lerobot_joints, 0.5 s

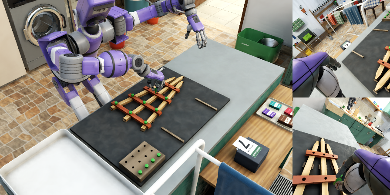R joints 144 25 -111 110 84 -38 34, 481 74 97, 1 4 -100, 53 85 4, 6, tips 16 36 124, 23 57 126, 6 55 125, -11 43 55. L joints 122 85 -59 106 94 -83 8, 472 387 229, 0 0 -100, -97 25 0, 96, tips 15 12 123, 21 -106 124, 4 -106 125, -13 -107 122. Torso joints 341. Base. Camera 1214 -783 1007, -52 55 -65, 73 68 0
{"right_j1.pos": 143.9, "right_j2.pos": 24.8, "right_j3.pos": -110.5, "right_j4.pos": 110.1, "right_j5.pos": 84.1, "right_j6.pos": -38.0, "right_j7.pos": 34.5, "right_grip.pos": 6, "right_thumb_x.pos": 15.8, "right_thumb_y.pos": 35.5, "right_thumb_z.pos": 124.0, "right_index_x.pos": 23.3, "right_index_y.pos": 57.0, "right_index_z.pos": 125.5, "right_middle_x.pos": 6.3, "right_middle_y.pos": 55.4, "right_middle_z.pos": 125.1, "right_ring_x.pos": -10.8, "right_ring_y.pos": 42.8, "right_ring_z.pos": 55.5, "left_j1.pos": 122.3, "left_j2.pos": 84.7, "left_j3.pos": -59.3, "left_j4.pos": 105.9, "left_j5.pos": 93.6, "left_j6.pos": -82.7, "left_j7.pos": 8.1, "left_grip.pos": 100, "left_thumb_x.pos": 15.1, "left_thumb_y.pos": 12.0, "left_thumb_z.pos": 123.1, "left_index_x.pos": 21.1, "left_index_y.pos": -105.7, "left_index_z.pos": 124.2, "left_middle_x.pos": 4.0, "left_middle_y.pos": -106.2, "left_middle_z.pos": 125.3, "left_ring_x.pos": -12.5, "left_ring_y.pos": -106.9, "left_ring_z.pos": 121.5, "t1.pos": 340.7, "forward.pos": 0.0, "left.pos": 0.0, "turn_left.pos": 0.0}

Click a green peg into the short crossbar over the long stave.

{"right_j1.pos": 141.5, "right_j2.pos": 20.7, "right_j3.pos": -111.0, "right_j4.pos": 109.9, "right_j5.pos": 79.3, "right_j6.pos": -36.1, "right_j7.pos": 37.8, "right_grip.pos": 0, "right_thumb_x.pos": 18.1, "right_thumb_y.pos": 54.6, "right_thumb_z.pos": 116.9, "right_index_x.pos": 21.5, "right_index_y.pos": 45.4, "right_index_z.pos": 121.2, "right_middle_x.pos": 5.5, "right_middle_y.pos": 47.5, "right_middle_z.pos": 120.8, "right_ring_x.pos": -10.3, "right_ring_y.pos": 42.5, "right_ring_z.pos": 55.8, "left_j1.pos": 122.2, "left_j2.pos": 84.7, "left_j3.pos": -59.3, "left_j4.pos": 105.9, "left_j5.pos": 93.6, "left_j6.pos": -82.7, "left_j7.pos": 8.2, "left_grip.pos": 100, "left_thumb_x.pos": 15.1, "left_thumb_y.pos": 12.0, "left_thumb_z.pos": 123.1, "left_index_x.pos": 21.1, "left_index_y.pos": -105.7, "left_index_z.pos": 124.2, "left_middle_x.pos": 4.0, "left_middle_y.pos": -106.2, "left_middle_z.pos": 125.3, "left_ring_x.pos": -12.5, "left_ring_y.pos": -106.9, "left_ring_z.pos": 121.5, "t1.pos": 341.0, "forward.pos": 0.0, "left.pos": 0.0, "turn_left.pos": 0.0}
